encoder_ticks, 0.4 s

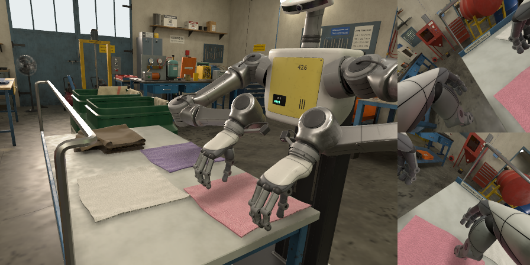R joints 61 19 -78 119 26 -107 100, 514 81 900, 1 -1 -100, 100 1 1, 51, tips 13 17 134, 25 84 136, 7 85 135, -11 85 131. L joints 44 80 -74 140 22 -66 89, 514 287 900, 2 -1 -100, -100 -1 -2, 52, tips 13 -17 134, 25 -85 135, 7 -85 135, -12 -86 131. Torso joints 719. Base. Camera 950 637 1236, -53 -81 -26, -84 54 4
2745,2262,1166,3406,2340,835,3190,51,13,17,134,25,84,136,7,85,135,-11,85,131,2552,2958,1207,3640,2300,1296,3062,52,13,-17,134,25,-85,135,7,-85,135,-12,-86,131,719,0,0,2048

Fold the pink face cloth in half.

2743,2266,1165,3418,2337,830,3193,52,13,17,134,25,84,136,7,84,135,-11,85,131,2552,2956,1206,3649,2295,1284,3066,51,14,-17,134,25,-85,135,7,-84,135,-12,-86,131,719,-38,-34,2048
